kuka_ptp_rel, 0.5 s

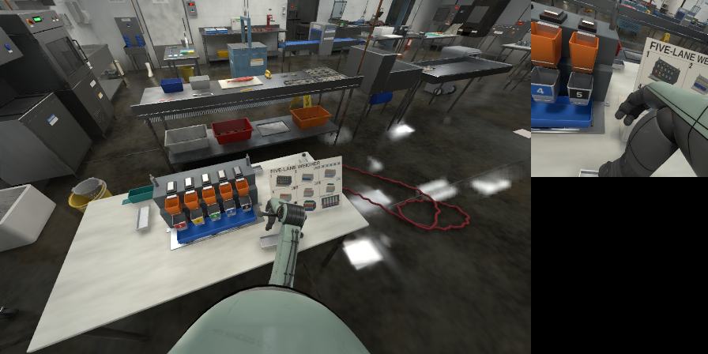R joints 11 4 120 18 -90 4, 566 10 156, -2 29 -96, 100 -5 -3, 78, tips 19 8 149, 31 104 150, 8 104 150, -13 48 79. Torso joints 659. Base. Head 3 45. Camera 111 4 881, 71 3 -71, 5 -100 0

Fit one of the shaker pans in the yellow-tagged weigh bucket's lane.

PTP_REL {A1 9.96, A2 -3.70, A3 -7.95, A4 12.55, A5 2.77, A6 -27.09}
GRIP(77.9)
